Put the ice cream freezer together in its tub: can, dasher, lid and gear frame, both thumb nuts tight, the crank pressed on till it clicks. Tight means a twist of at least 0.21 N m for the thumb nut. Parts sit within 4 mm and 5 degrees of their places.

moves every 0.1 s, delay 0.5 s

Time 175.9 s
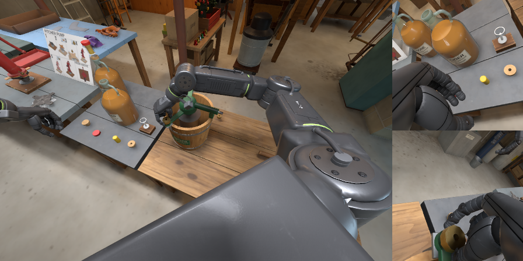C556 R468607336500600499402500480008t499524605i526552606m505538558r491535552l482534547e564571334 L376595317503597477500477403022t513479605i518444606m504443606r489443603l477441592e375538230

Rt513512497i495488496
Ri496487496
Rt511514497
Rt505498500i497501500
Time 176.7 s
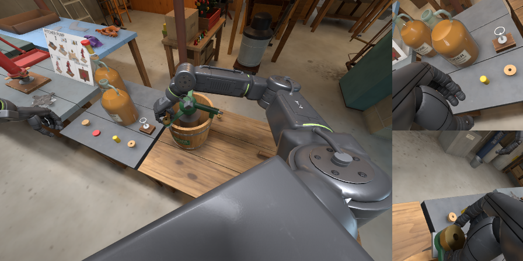C556 R468607336500600499402500480016t509519605i514556606m505538558r491535552l482534547e564571333 L376595317503597477500477403022t513479605i518444606m504443606r489443603l477441592e375538230

Rt486505500i513495500
Rt487507500i511494500
Rt495509500i504492499
Rt505512500i497489498
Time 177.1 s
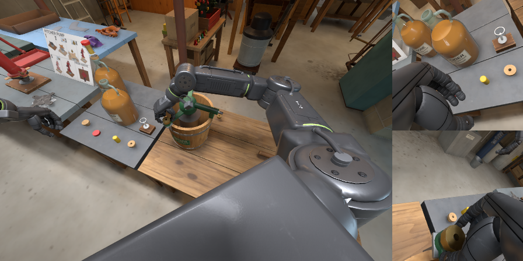C556 R468607336500600499402500480022t511514605i514560606m505538558r491535552l482534547e564571333 L376595317503597477500477403022t513479605i518444606m504443606r489443603l477441592e375538230

Rt510514499i493486496
Rt512510499i493488496
Ri493489496
Rt511507499i493489496
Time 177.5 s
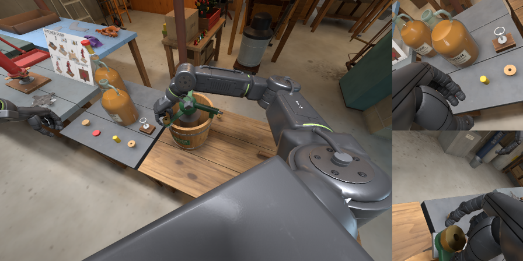C556 R468607336500600499402500480013t496520605i528554606m505538558r491535552l482534547e564571333 L376595317503597477500477403022t513479605i518444606m504443606r489443603l477441592e375538230

Rt512508499i493489496
Rt513508498i493489495
Rt513509498i493489495
Rt513510498i494488495
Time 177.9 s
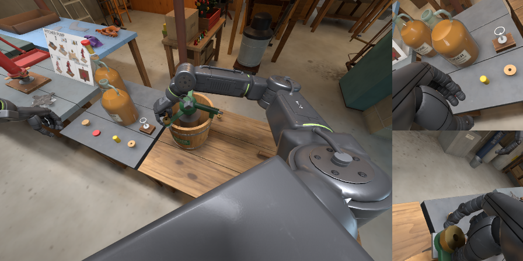C556 R468607336500600499402500480008t499524604i526552606m505538558r491535552l482534547e564571333 L376595317503597477500477403022t513479605i518444606m504443606r489443603l477441592e375538230

Rt513511498i495487496
hold
Rt507498500i497500499
Rt505495500i498503500
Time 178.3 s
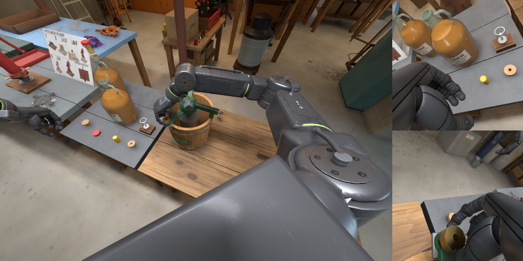C556 R468607336500600499402500480012t503521604i520555606m505538558r491535552l482534547e564571333 L376595317503597477500477403022t513479605i518444606m504443606r489443603l477441592e375538230

Rt504494500i499504500
Rt500496500i502503500
Rt493500500i508501500
Rt487504500i513497500
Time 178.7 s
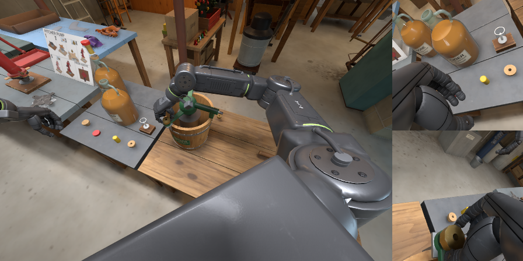C556 R468607336500600499402500480016t508519605i514556606m505538558r491535552l482534547e564571333 L376595317503597477500477403022t513479605i518444606m504443606r489443603l477441592e375538230

Rt486507500i513494500
Rt492508500i507493499
Rt501510500i499490498
Rt508513499i493487497
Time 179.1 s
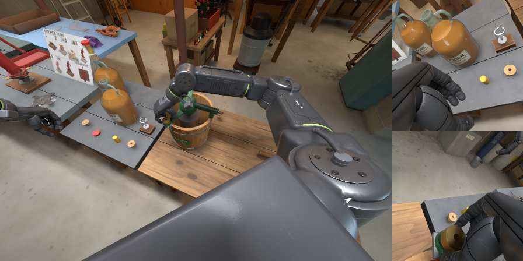C556 R468607336500600499402500480023t509514605i516560606m505538558r491535552l482534547e564571333 L376595317503597477500477403022t513479605i518444606m504443606r489443603l477441592e375538230

Rt510514499i492486496
Rt511508500i493488497
Rt511508499i494489496
Rt512508499i494489496
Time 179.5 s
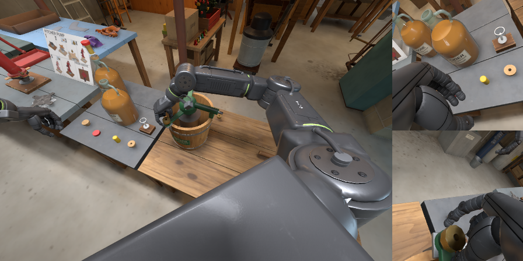C556 R468607336500600499402500480012t497521605i528553605m505538558r491535552l482534547e564571333 L376595317503597477500477403022t513479605i518444606m504443606r489443603l477441592e375538230

Rt512509498i493489495
Rt512509498
Rt513510497i494488495
Ri495488496
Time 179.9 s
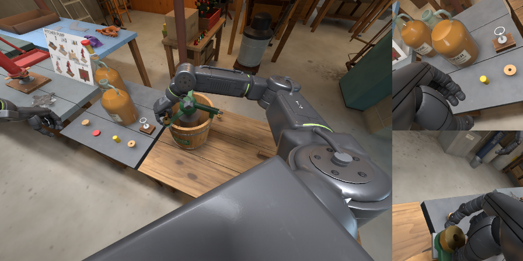C556 R468607336500600499402500480009t500523605i525553606m505538558r491535552l482534547e564571333 L376595317503597477500477403022t513479605i518444606m504443606r489443603l477441592e375538230

Rt512512497i495487496
hold
Rt506497501i498502500
Rt504494500i500505500
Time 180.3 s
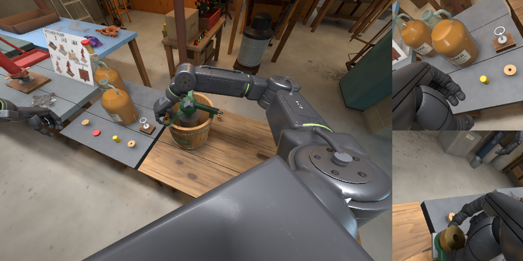C556 R468607336500600499402500480013t504521604i519555606m505538558r491535552l482534547e564571333 L376595317503597477500477403022t513479605i518444606m504443606r489443603l477441592e375538230

Rt501495500i501504500
R501500499t495498500i506502500
Rt489502500i511498500
Rt486505500i513494500
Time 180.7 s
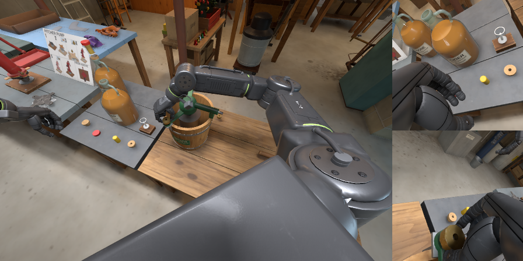C556 R468607336500600499402500480016t510519604i512557606m506538558r491535552l482534547e564571333 L376595317503597477500477403022t513479605i518444606m504443606r489443603l477441592e375538230

Rt489507500i510493500
Rt497509500i503492499
Rt506513499i496489497
Rt510515499i492486496
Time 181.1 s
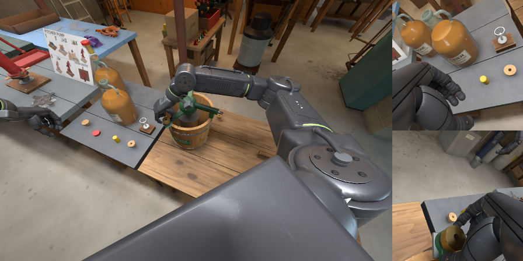C556 R468607336500600499402500480022t507514605i519560606m505538558r491535552l482534547e564571334 L376595317503597477500477403022t513479605i518444606m504443606r489443603l477441592e375538230

Rt512509500i493488497
Rt511508500
Rt512508499i493489496
Ri492489495
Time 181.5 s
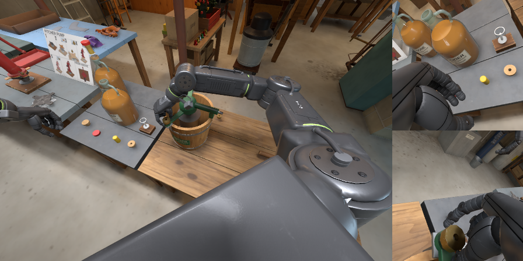C556 R468607336500600499402500480010t498523605i528552605m505538558r491535552l482534547e564571334 L376595317503597477500477403022t513479605i518444606m504443606r489443603l477441592e375538230

Rt512509498i492488495
Rt512510497i493488495
Rt513511497i494488495
Ri495487496
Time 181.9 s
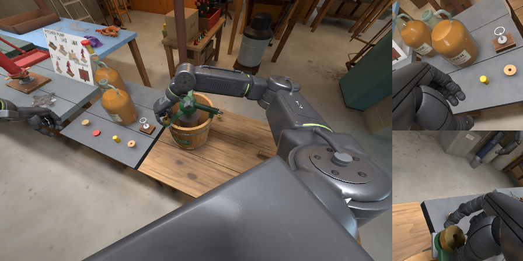C556 R468607336500600499402500480009t501523605i526553606m505538558r491535552l482534547e564571333 L376595317503597477500477403022t513479605i518444606m504443606r489443603l477441592e375538230

Rt510513497
Rt505512497i499488496
Rt503504499i499495498
Rt502496500i499503499
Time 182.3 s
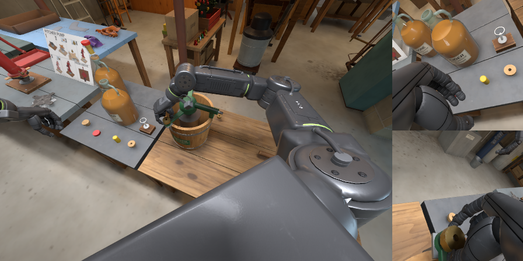C556 R468607336500600499402500480015t506520604i518556606m505538558r491535552l482534547e564571334 L376595317503597477500477403022t513479605i518444606m504443606r489443603l477441592e375538230

Rt502495500i499504500
hold
hold
hold
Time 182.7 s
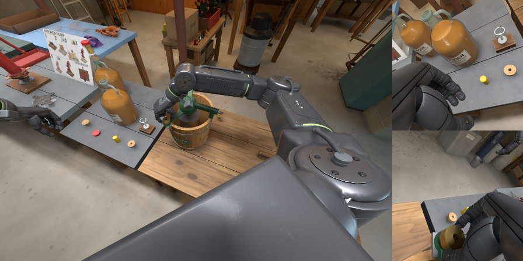C556 R468607336500600499402500480016t510518604i513557605m505538558r491535552l482534547e564571333 L376595317503597477500477403022t513479605i518444606m504443606r489443603l477441592e375538230

hold
Rt500501500i500501500m500500501
Ri500503500m500500502r500499503l500499502
Rl501499503
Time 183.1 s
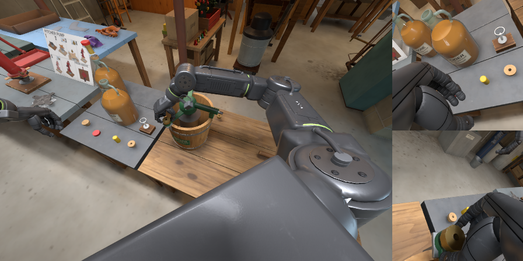C556 R468607336500600499402500480023t512514604i512561605m505538558r491535552l482534547e564571333 L376595317503597477500477403022t513479605i518444606m504443606r489443603l477441592e375538230

Rt500503500i500496500m500499504
Rt500505500
Ri500494500
Rt500505500i500494500
Rt501502500i501497500
Rt501506499i501493498m500500499l500500499
Rt502511498i502489497m500500497r500500497l500500498
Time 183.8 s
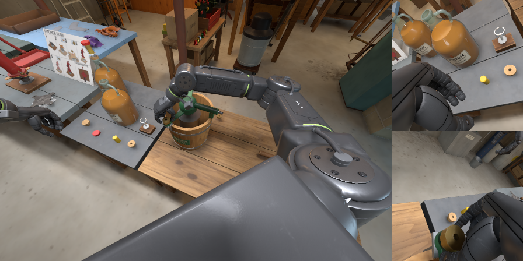C556 R468607336500600499402500480019t512516604i512559606m506537562r491534555l482533550e564571333 L376595317503597477500477403022t513479605i518444606m504443606r489443603l477441592e375538230

Rt501513497i501488496
Rt501514497i501487496m500500497l501500498
R501500499t501513497m500500497r500500498l501500498
Rr500500498
Rm500500497r500500498l500500498
hold
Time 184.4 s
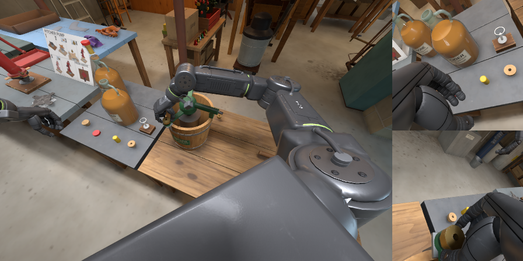C556 R468607336500600499402500480016t512518604i513557605m506537560r491534553l482533548e564571333 L376595317503597477500477403022t513479605i518444606m504443606r489443603l477441592e375538230

Rm500500497r500500498l500500498
hold
hold
Rm500501498r500501498l500501499
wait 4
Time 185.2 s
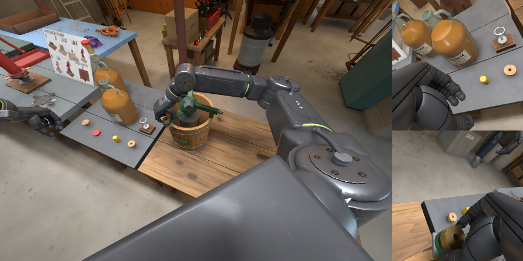C556 R468607336500600499402500480016t512518604i512557605m506537553r492534548l482534544e564571334 L376595317503597477500477403022t513479605i518444606m504443606r489443603l477441592e375538230

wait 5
R501501499
hold
hold
Rt501506499i501494499m500500501r500500501l500500501
Rt500496500i500504500m500500502r500500502
Rt499495500i502505500r500499502l500499502
Rt494497500i507503500m500500502r500499502
Rt488501500i512498500m500500502l501500502
Rt485504500i513494500r500500501
Rt488507500i509493500m500500502r500500501
Rt497509500i502491499r500500501
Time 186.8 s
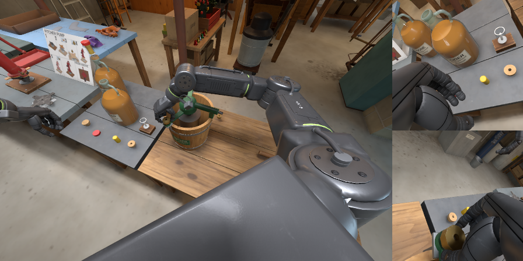C556 R468607336500600499402500480020t511516604i513560605m506538554r492534549l482534544e564571334 L376595317503597477500477403022t513479605i518444606m504443606r489443603l477441592e375538230

R501501500t505513499i495488497r500500501l500500501
R501501500t509516499i492487496
Rt512510500i493489497r500500501
Rt511508500i494490497
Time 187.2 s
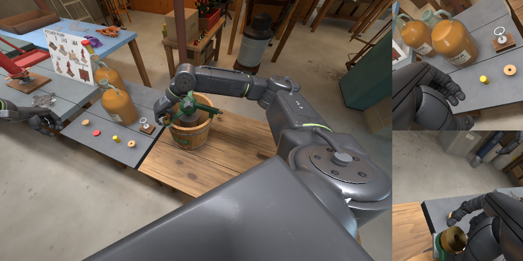C556 R468607336500600499402500480016t498518604i527556605m506538556r492534551l482534546e564571334 L376595317503597477500477403022t513479605i518444606m504443606r489443603l477441592e375538230

Rt512508499i494490496
Ri493490496m500500501
Rt512508498i492490496
Rt513509498
